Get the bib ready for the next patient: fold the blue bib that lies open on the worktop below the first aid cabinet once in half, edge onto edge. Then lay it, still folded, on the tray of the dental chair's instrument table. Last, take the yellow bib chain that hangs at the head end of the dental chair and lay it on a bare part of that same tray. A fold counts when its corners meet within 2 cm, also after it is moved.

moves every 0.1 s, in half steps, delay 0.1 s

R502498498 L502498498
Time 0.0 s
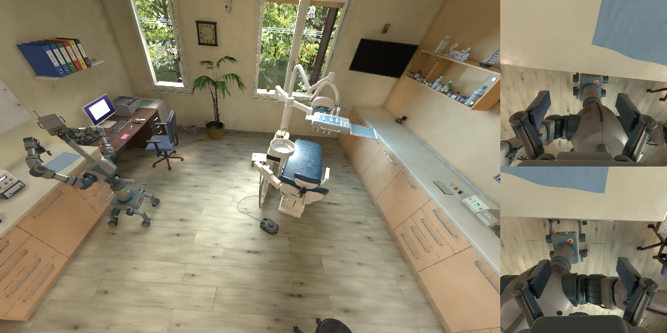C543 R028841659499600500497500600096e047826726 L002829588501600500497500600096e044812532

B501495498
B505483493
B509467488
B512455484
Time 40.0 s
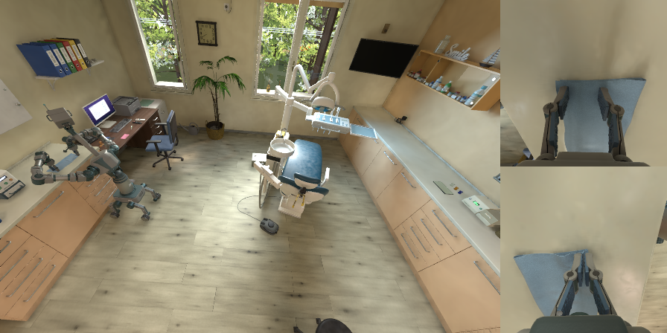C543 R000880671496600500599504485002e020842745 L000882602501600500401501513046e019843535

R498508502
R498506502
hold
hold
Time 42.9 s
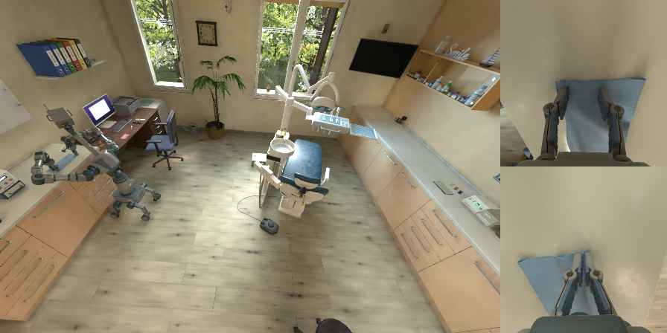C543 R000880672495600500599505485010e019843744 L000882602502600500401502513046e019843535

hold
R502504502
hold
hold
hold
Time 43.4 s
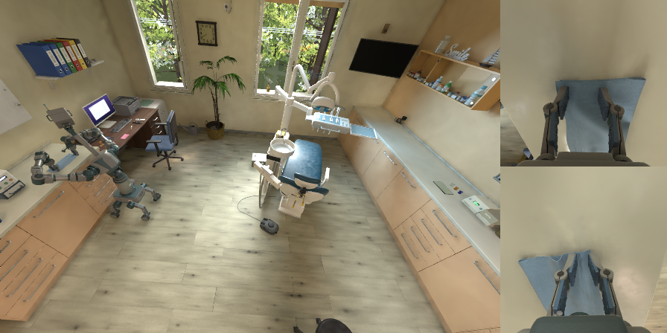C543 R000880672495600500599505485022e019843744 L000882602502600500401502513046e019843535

hold
R502504502500500500522
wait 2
R502504500
R502504500
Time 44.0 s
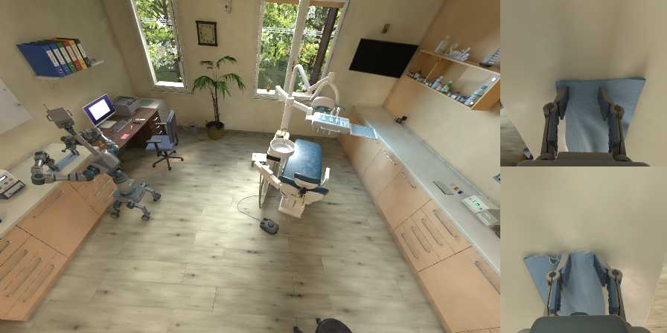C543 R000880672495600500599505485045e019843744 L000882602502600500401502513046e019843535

hold
hold
hold
R502492500
R502478500
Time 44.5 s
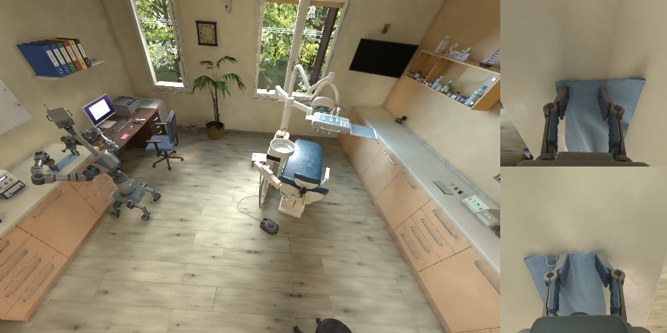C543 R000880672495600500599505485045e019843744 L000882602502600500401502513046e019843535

R498460500
R490450503500498500500
R470460503502494498500e494486477
R456478502502490496500e493482471
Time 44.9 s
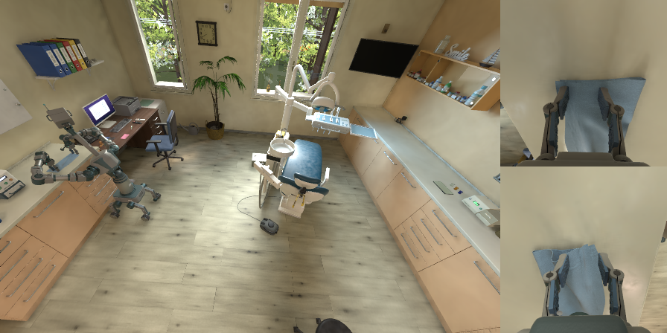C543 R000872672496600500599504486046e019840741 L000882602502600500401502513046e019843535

R468490501500492498500e498484480
R490496501500496500500e499494492
Re496504496
hold
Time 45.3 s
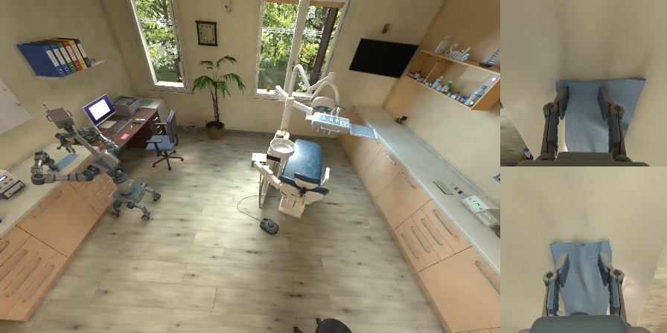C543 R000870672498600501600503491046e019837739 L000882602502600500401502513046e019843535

hold
R504498500500500500470
R519502490498498502500
R534510481498498504500
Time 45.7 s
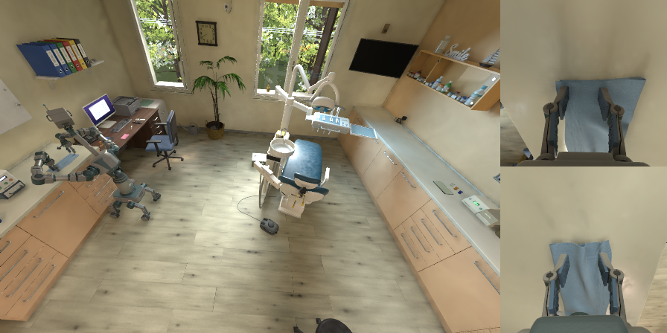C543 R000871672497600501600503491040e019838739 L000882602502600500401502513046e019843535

R533522485
R522530494
R510532499
R504528500
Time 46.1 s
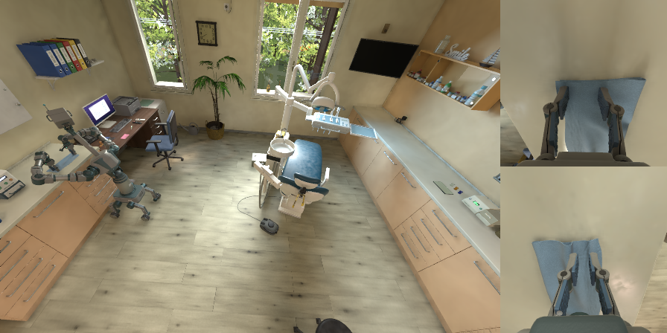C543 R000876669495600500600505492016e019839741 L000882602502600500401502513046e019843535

R502522502
R502516502500498500500
R502512502
R500510502
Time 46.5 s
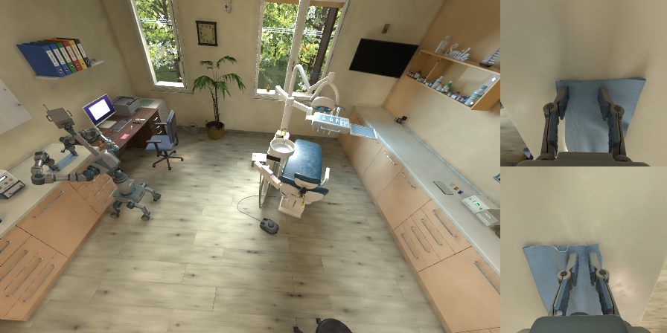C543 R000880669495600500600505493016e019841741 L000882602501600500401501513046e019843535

hold
hold
R500508502500500500500
hold
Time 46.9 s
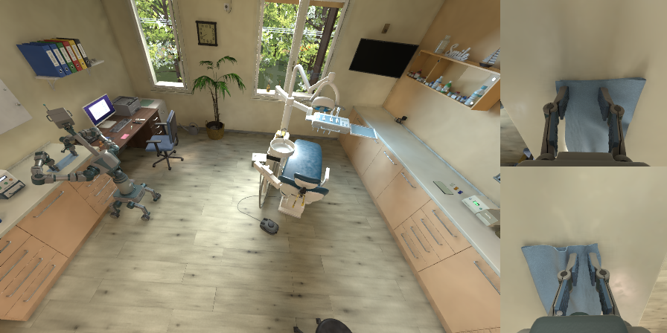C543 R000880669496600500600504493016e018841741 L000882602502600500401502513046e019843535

R500508502500500500525
hold
R498506502
R500504502
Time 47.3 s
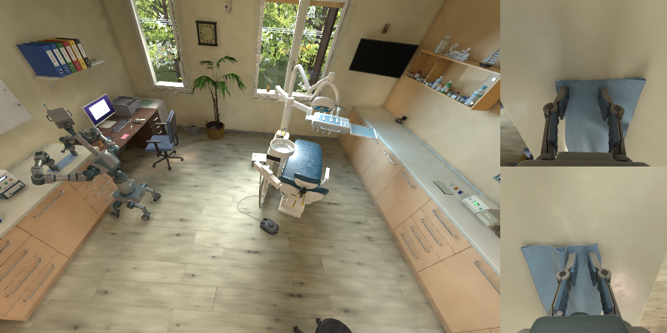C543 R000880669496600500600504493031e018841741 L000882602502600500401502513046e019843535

hold
hold
R502504502
hold
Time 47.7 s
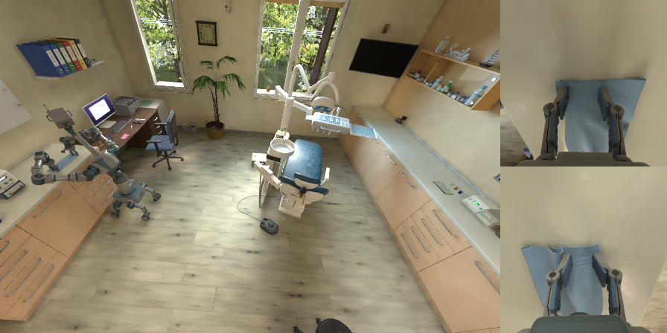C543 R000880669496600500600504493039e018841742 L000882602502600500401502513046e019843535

hold
hold
R500506502
hold
hold
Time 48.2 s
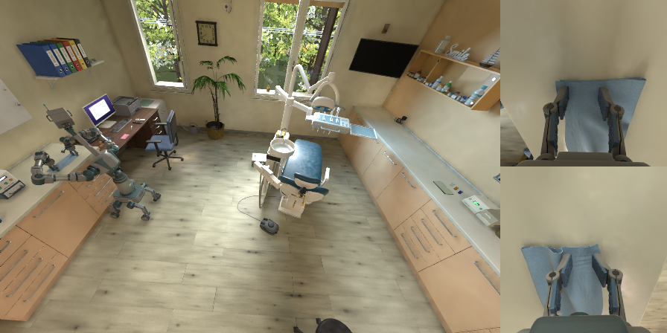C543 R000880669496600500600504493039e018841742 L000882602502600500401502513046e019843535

R500504502
hold
hold
R500506502
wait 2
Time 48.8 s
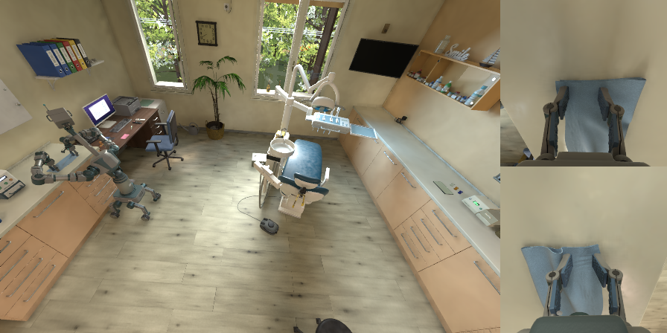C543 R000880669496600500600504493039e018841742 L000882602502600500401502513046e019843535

hold
hold
hold
R500504502
hold
hold
hold
R500506502
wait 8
R500504502
hold
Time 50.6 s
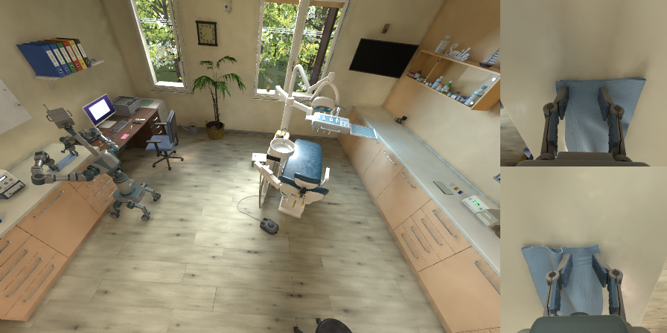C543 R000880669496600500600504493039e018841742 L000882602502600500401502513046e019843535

hold
R502506502
hold
hold
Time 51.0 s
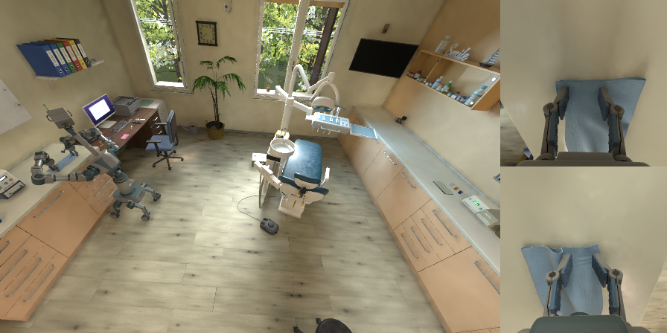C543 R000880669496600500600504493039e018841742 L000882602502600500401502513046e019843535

R500504502
hold
hold
R500506500
hold
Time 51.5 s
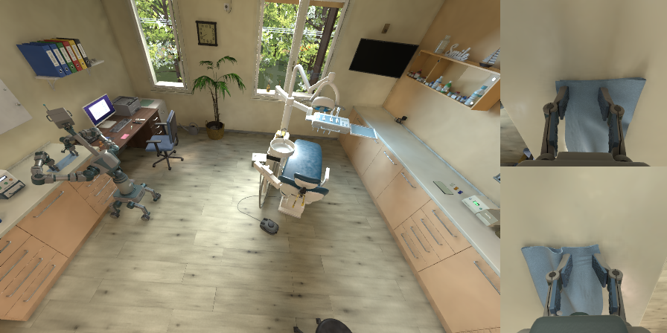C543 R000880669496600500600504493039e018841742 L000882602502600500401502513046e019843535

hold
R500504502
hold
hold
R500506502
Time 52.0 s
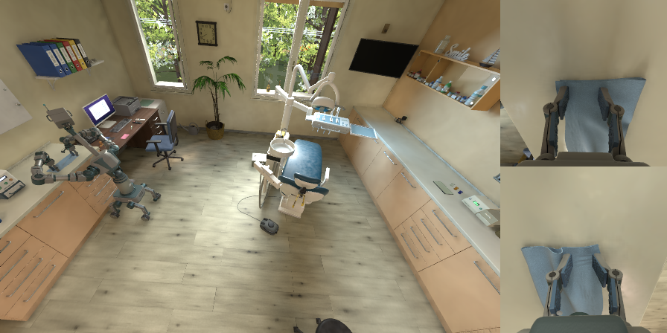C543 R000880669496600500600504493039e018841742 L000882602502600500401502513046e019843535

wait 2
R500504502500500500490 L500502502500500500490
R500504502500500500490 L500502502500500500490
R502504500500500500490 L500502502500500500490
R502506500500500500490 L500504500500500500490
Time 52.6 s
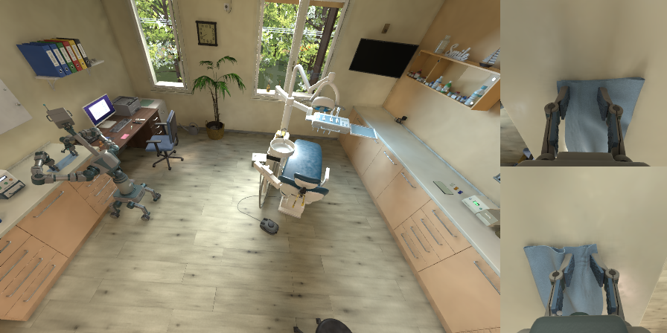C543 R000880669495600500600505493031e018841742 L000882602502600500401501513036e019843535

R500504500500500498490 L500504500500500500490
R500504502500500498490 L500504500500500500490
R500504502500500500490 L500504500500500500490
R500504502500500500490 L500504502500500500490
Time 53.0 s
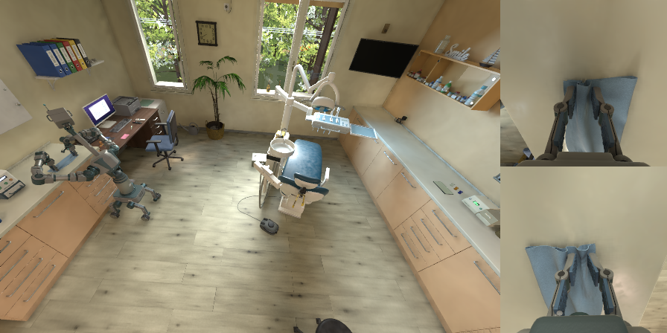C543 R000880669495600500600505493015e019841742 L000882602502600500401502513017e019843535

R500504500500500498493 L500502502500500500491
R500504500500500498494 L500502500500500500495
hold
R502504502
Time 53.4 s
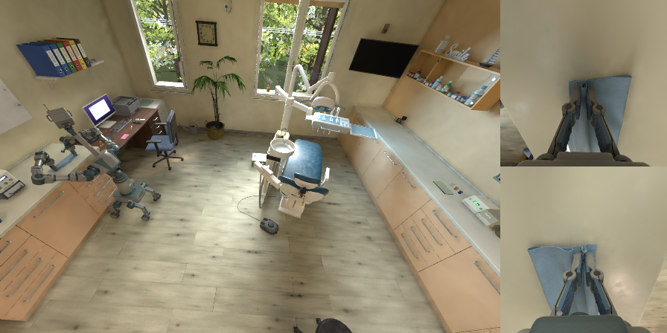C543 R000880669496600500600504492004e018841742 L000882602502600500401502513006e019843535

hold
R502502500
L502504500
hold
R500504500 L500502500
hold
hold
hold
L500504500
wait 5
L500502500
hold
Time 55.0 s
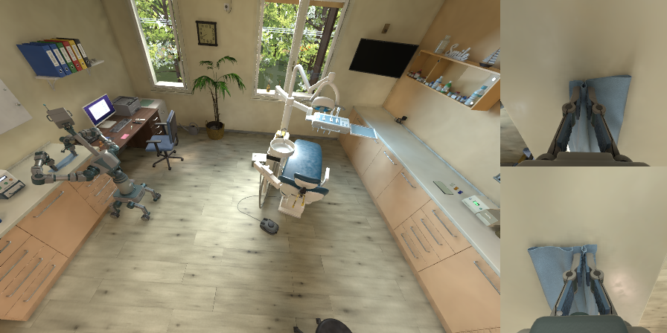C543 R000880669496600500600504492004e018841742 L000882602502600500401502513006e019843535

hold
L502504500
hold
hold
L500502500
hold
hold
L502504500
R502502500
hold
R500504500
L500502500
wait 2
L502504500
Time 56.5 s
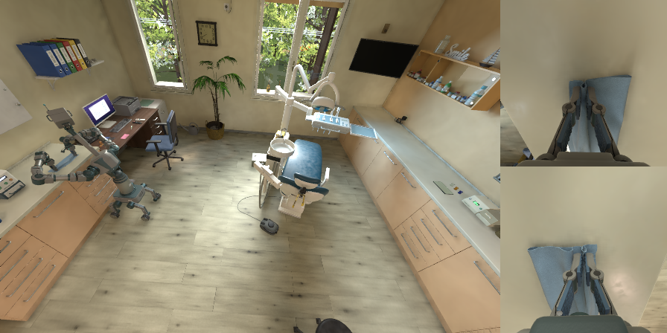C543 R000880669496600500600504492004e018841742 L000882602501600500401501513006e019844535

hold
hold
L500502500
hold
hold
L502504500
R502502500
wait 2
R494478501503500506500 L494480501500500504500
R484454502503500510500 L486454501501500510500
R480430502501500514500 L482430502501500514500
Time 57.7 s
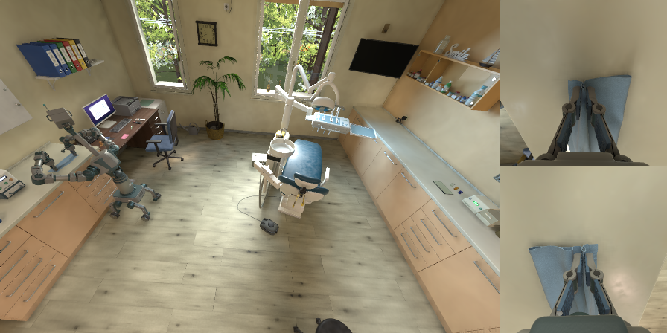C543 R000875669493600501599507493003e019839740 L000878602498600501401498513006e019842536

R480420504502500516500 L482418504502500516500
R483418508502500518500 L485416508500500516500e506464523
R485422510502498518500 L489420511500502518500e508462523
R493434513504494520500 L499432514500504522500
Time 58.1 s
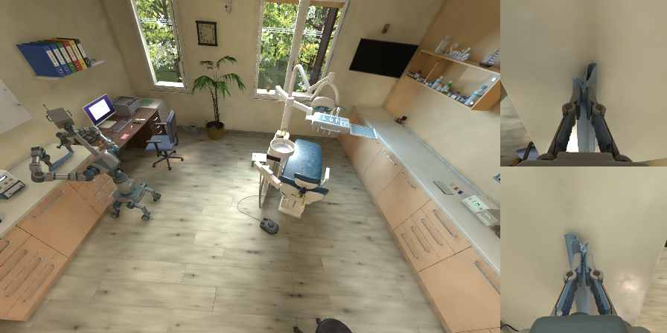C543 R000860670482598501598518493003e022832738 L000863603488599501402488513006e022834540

R501448514506490523500 L508444515499506526500
R506456516509486527500 L510454515497508530500
R510458517511486529500 L514454517495510533500
R514460519511486529500e528486519 L518456518495510531500
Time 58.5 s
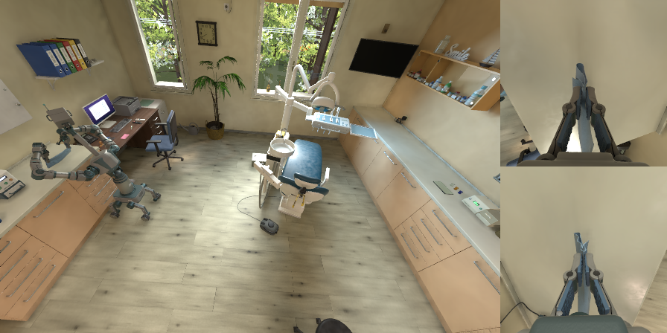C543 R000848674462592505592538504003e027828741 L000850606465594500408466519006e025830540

R516460519509484527500e530488523 L522456520497512530500
R516460519509484527500 L522456522497512532500
R514460521511486527500 L522456522495510531500
R516462519511486527500 L522456522495510531500
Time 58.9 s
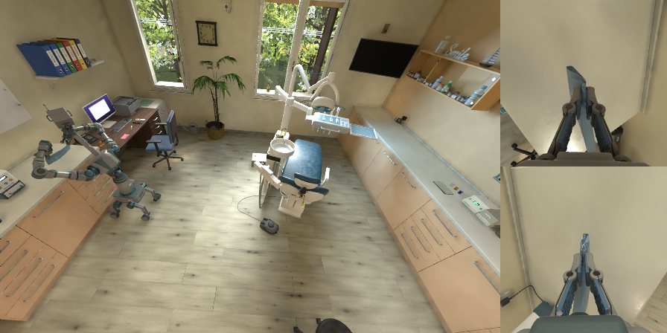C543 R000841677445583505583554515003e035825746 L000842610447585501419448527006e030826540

R514464517508486525500 L520458520497508528500e500496504
R512468515508488519500 L517466514498508522500e496502502
R509476511506492516500 L513476511498506516500
R507488505503496508500 L507486505499502510490
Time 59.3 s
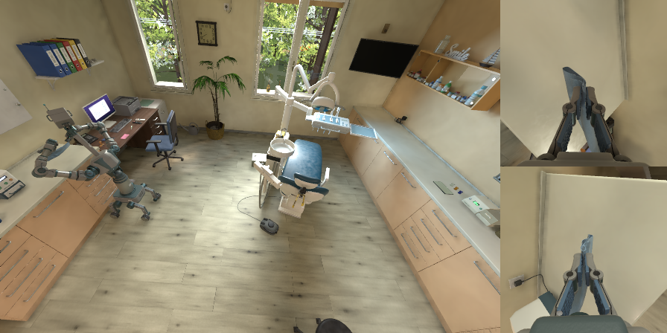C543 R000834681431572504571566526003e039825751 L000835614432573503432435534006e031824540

hold
hold
R500498500500500500500
hold
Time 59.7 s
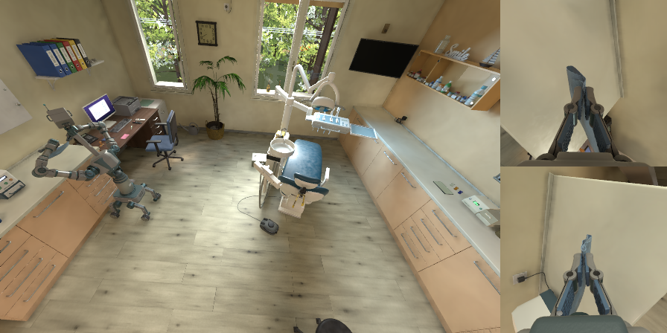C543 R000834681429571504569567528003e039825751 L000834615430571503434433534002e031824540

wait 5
L502498498
hold
hold
hold
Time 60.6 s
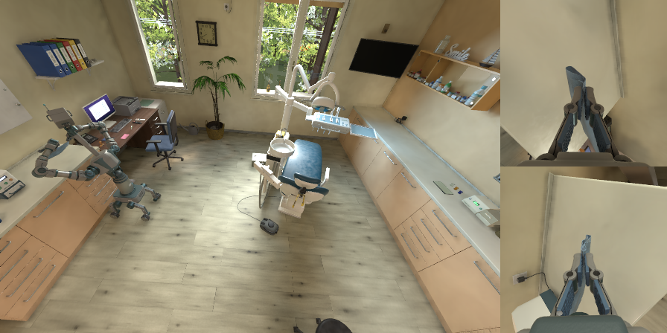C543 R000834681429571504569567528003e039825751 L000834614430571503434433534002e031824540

hold
R504494498 L504494500
R506484497500500502500e490500499 L504486500e488502503
R506474499e488494497 L506474499500500502500e484496504
R506466499e490486497 L506466501e486486505
R506458499500500502500e492478497 L508458501e490478505
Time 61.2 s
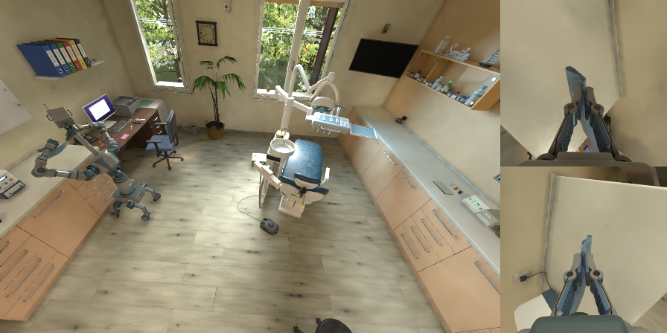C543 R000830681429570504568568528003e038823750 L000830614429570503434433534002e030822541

R506450499e495472494 L504450500500500502500e495470507
R504444500e497468492 L504444500e497468508
R502448500e497470492 L502448500e497470508
R502458500e500472496 L500458500e498470504
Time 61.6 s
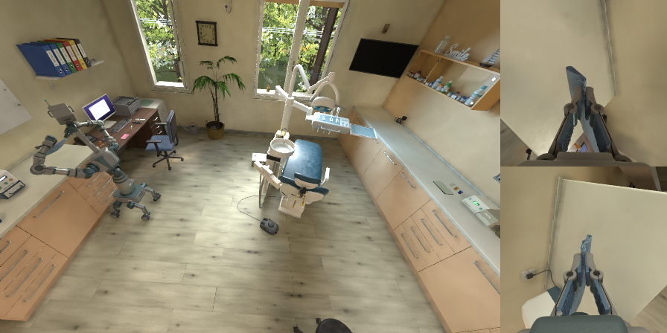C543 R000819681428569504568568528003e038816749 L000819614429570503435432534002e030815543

R502462500e502470498 L502462500e502470502
R502458500e502468498 L504458500e502468504
R502458500e502468498 L502458500e500468504
R502458500e502466498 L502458500e500466504
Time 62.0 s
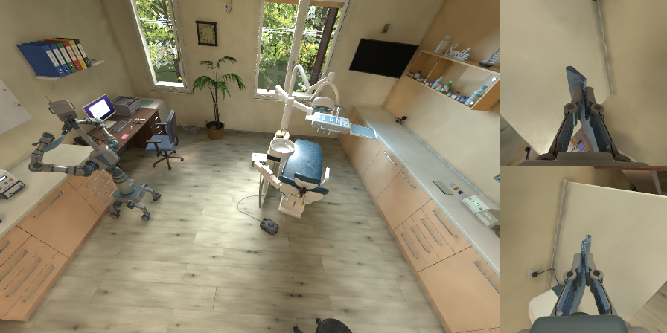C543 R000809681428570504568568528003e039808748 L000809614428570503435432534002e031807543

R502456500e502466498 L502456500e502464504
R502454500e502464496 L502454500e502464504
R502454500e502464496 L502454500e502464504
R502458500e502466498 L500456500e502464504
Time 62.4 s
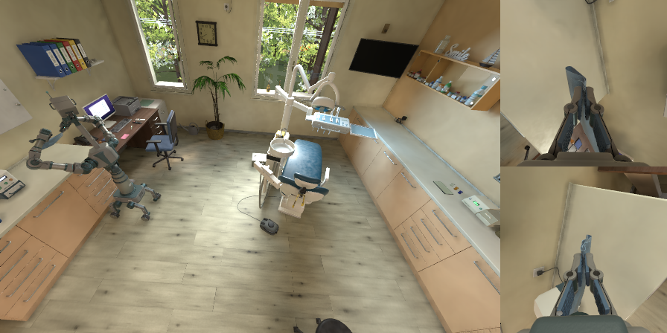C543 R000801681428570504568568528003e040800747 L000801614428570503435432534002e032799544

R502458500e502466498 L500458500e502466504
R500458500e502466498 L502460500e500468502
R500458500e502466498 L502458500e500466502
R502458500e500466498 L502458500500500500500e500466504
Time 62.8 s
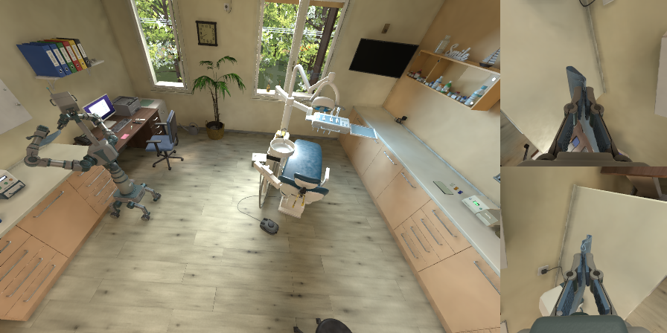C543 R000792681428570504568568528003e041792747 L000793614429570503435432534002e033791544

R502458500e500466498 L502458500e500466504
R502458500e500466496 L500456500e500466504
R500460500e500468496 L500460500e498468504
R500460500e498468496 L500462500e498470504
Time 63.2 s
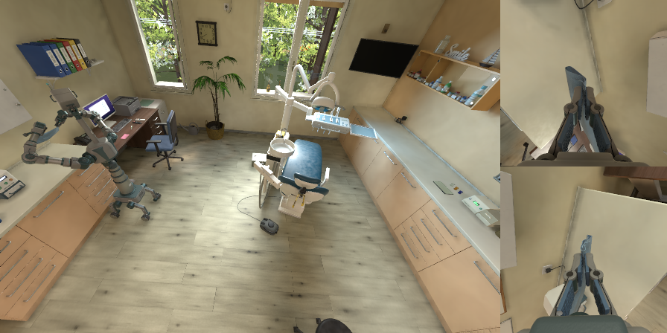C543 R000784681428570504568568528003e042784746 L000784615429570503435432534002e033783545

R500460500e498468496 L502460500500500500500e498468504
R502460500e498468496 L502460500500500498500e496468504
R502464500500500498500e496470496 L502462500e496470502
R502468500e496472498 L500470500e496474500
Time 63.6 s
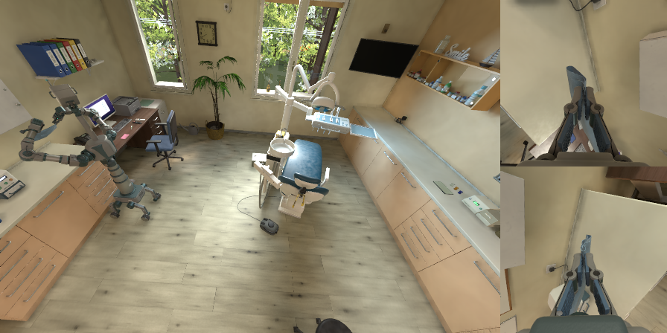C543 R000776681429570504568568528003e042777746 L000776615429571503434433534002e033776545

R500476498e494480501 L500478500e494482501
Re492494499 L500486498e492494501
hold
L502498500
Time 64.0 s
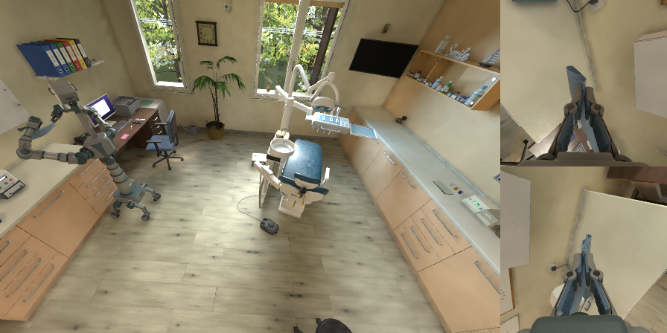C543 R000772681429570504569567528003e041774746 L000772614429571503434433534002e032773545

hold
hold
hold
hold
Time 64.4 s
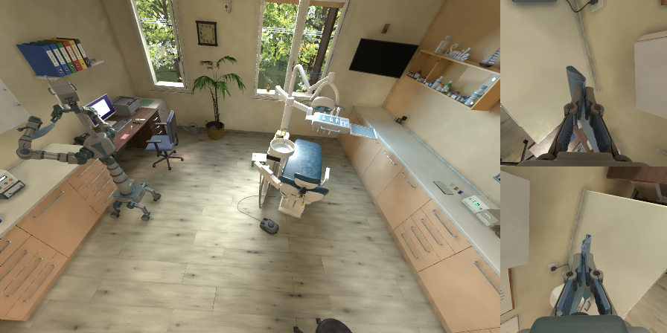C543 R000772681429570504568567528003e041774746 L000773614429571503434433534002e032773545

hold
hold
B498503503
B495508508
B492513512
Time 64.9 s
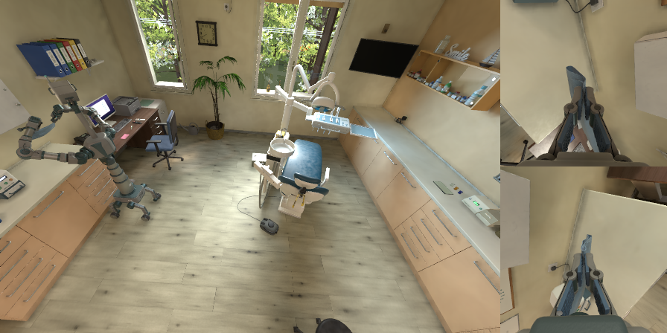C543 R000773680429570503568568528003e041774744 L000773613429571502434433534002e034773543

B489517516
B487521520
B484525523
B481529527
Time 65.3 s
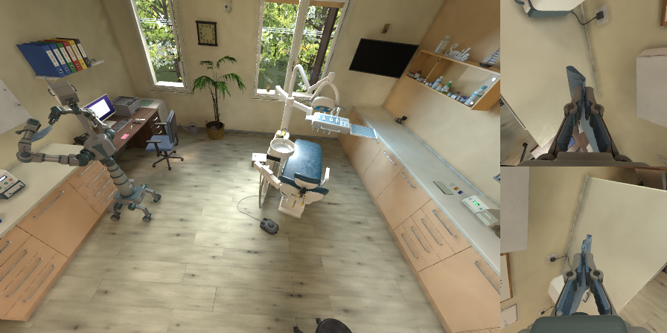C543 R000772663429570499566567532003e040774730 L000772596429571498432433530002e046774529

B479532531
B477535535
B474539538
R504496500 B471542541
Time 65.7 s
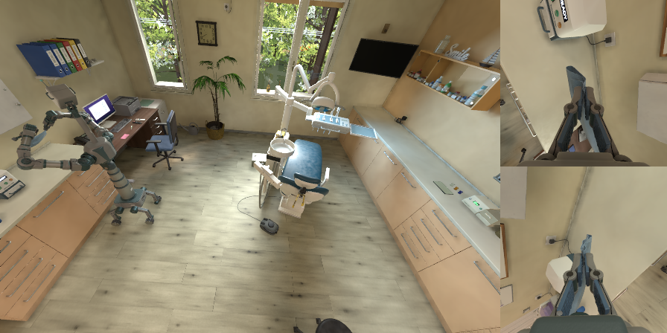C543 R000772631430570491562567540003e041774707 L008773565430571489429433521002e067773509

B469545544
B467548548
B465551550
B464553552
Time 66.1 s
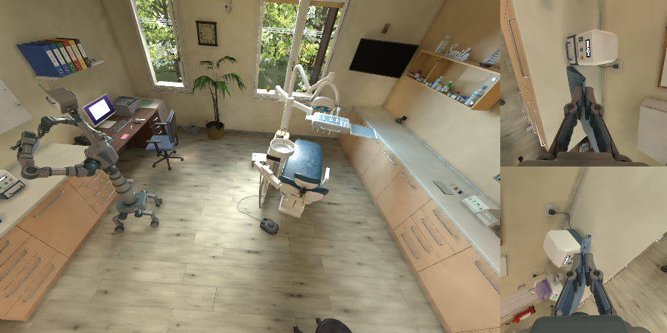C543 R016772594432570481556567548003e046774677 L035773530432571479427433511002e100773484

B463555554
B461557556
B459558557
B458559559
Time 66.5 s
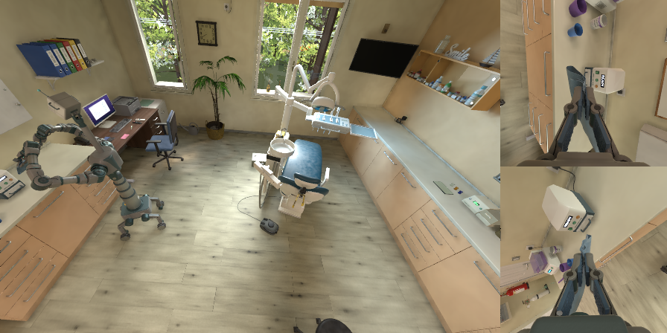C543 R042772554436571469547567557003e058774642 L072773494437571468426433498002e143773461

L506494501500500500500 B458560560
B458561560
B457562560
L504498502 B457562561
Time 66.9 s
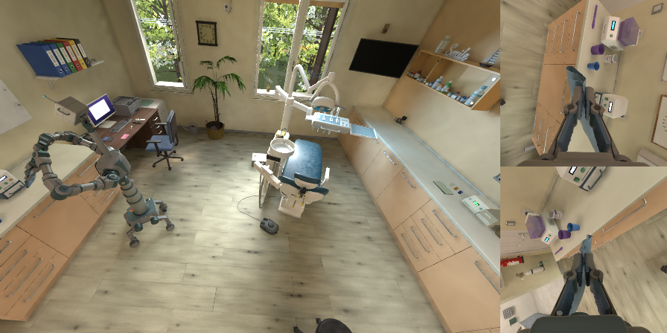C543 R073772522442570459537567564003e077774607 L111772467443571459427433486002e193773444

B457561561
B458561560
B458560559
B459559559
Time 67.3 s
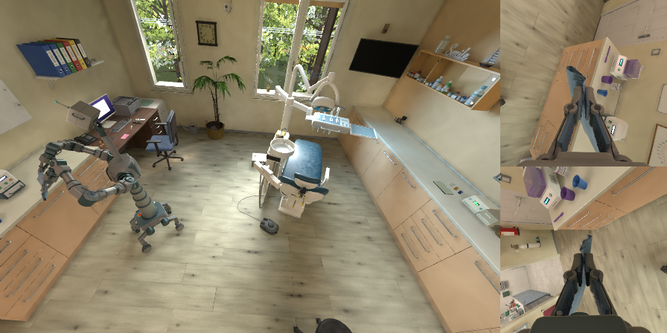C543 R114772491450570450525567570003e102774576 L162772444451571449431433473002e246773436

B460557557
B461556555
B462555554
B464553552
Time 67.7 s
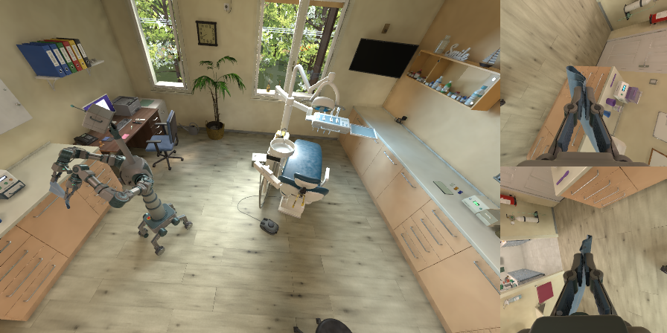C543 R161772468460570441511567573003e130774551 L217772431462571441437433461002e296773439

B466550549
B468547546
B470544544
B472542541
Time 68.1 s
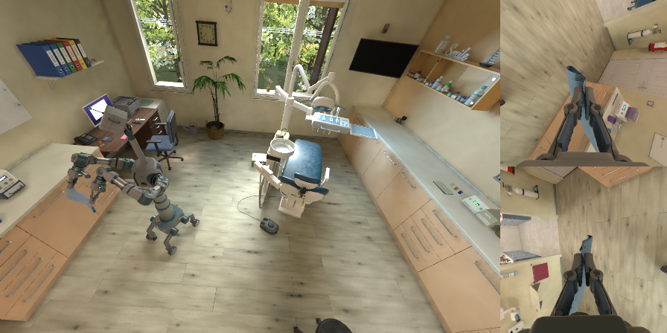C543 R194772457468570437502567574003e156774535 L254772428469571437443433453002e336773447

B474539538
B477535534
B479531530
B482528527
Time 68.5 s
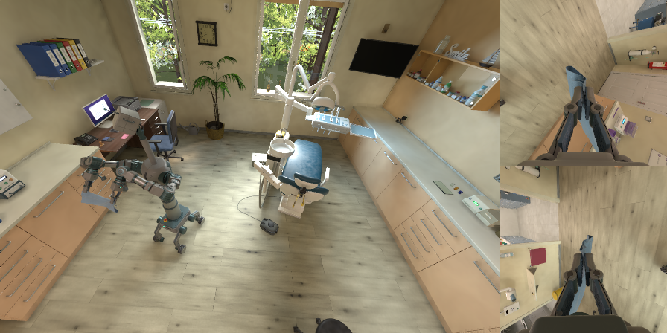C543 R223772452475570434494567574003e177774525 L286772429476571434448433447002e366773456

B485524523
B487519519
B490515515
B493511511
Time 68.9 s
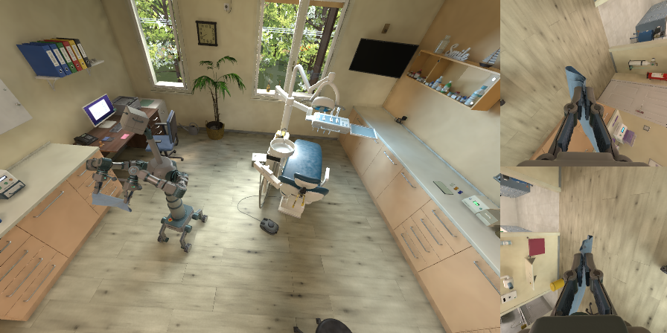C543 R240772451479570432490567573003e189774520 L304772431480571432451433444002e382773463

B496507507
hold
hold
hold
